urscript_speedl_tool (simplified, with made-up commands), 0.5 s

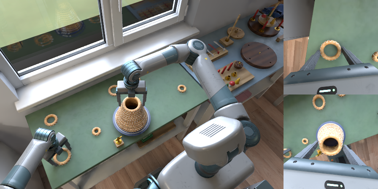R -15 929 558, 1 100 -1, 100 -1 4, 111. L -378 1115 337, 0 100 0, 54 0 84, 94. Base. Camera 1131, 3 83 55, 100 -4 0

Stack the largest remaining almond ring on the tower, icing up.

right: speedl(in_tool([0.002, 0.000, -0.023, 0.00, 0.00, 0.00]), a=5)
right: rq_move(34)
left: speedl(in_tool([-0.003, 0.005, -0.025, 0.00, -0.01, 0.00]), a=5)
left: rq_move(79)
set_base([0.000, 0.000, 0.000])
